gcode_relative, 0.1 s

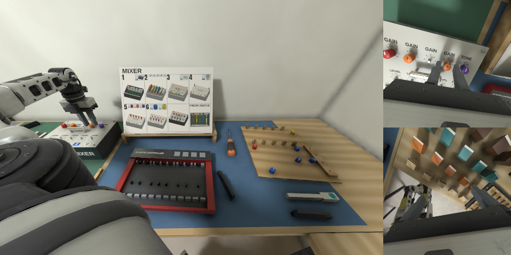R 293 -407 247, 0 0 -100, 0 -100 0, 110. L 175 728 112, 0 0 -100, 65 -76 0, 30. Base. Head 40 37. Camera 106 56 456, 61 51 -61, 64 -77 0

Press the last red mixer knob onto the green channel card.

T2 G91 G1 X-10.5 Y-9.5 Z7.3 A0.3 B-0.4 C-2.5 S29.5
